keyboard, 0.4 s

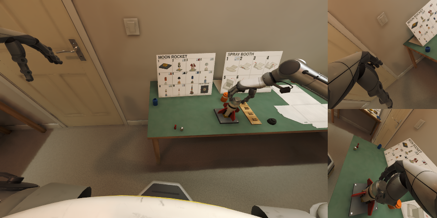R 415 436 443, 0 100 0, -89 0 46, 43, tips 14 21 134, 26 80 136, 7 80 135, -11 47 60. L -442 210 379, 0 100 0, -9 0 -100, 104, tips 9 10 133, 25 -112 135, 7 -113 135, -11 -113 131. Base. Camera 593, 0 76 65, 100 0 0

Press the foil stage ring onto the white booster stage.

R> f7 x16 thumb 3 17 -8 index -1 -10 -4 middle -1 -9 -5
